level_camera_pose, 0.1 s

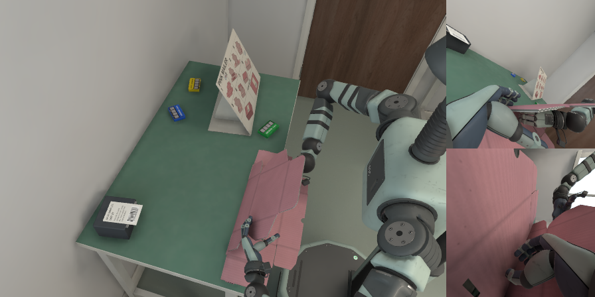R 143 1033 653, -65 73 24, -39 -4 -92, 25, tips 13 20 104, 18 57 105, 3 59 105, -10 59 103. L 123 930 472, 62 -3 78, 78 -7 -62, 81, tips 13 11 103, 17 -89 104, 4 -89 105, -10 -88 102. Base. Camera 1830, 0 76 65, 100 0 0
R536758413435573524461496408025t500500500i500500500m500500500r500500500 L531732368562497578578493438081t500500500i500500500m500500500r500500500 B500500500

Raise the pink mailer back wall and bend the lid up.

R536761414437574525461498408033i505516502 L522728366559492580578478441081i500499500m500499500r499502501
